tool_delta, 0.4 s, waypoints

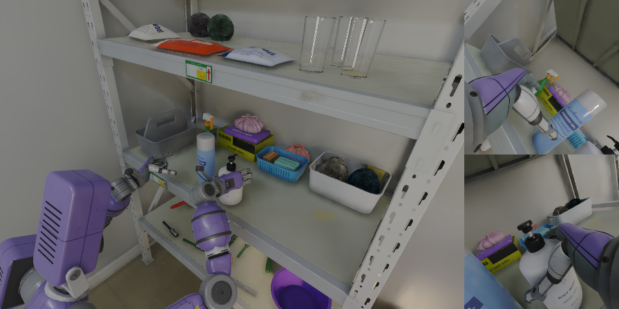R 14 597 839, -2 45 89, 98 -18 11, 96, tips 15 -22 116, 21 116 119, 4 115 120, -13 116 116. L -233 577 882, 95 7 31, 30 14 -94, 72, tips 15 12 123, 17 -104 125, 5 -45 85, -11 -41 82. Camera 1661, 1 51 86, 100 -3 0

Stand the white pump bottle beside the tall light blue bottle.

R500500500500499500500t502494497i500502498m500502498r500502499 L500500500500500500498t500497501i499501500m501502490r500501484
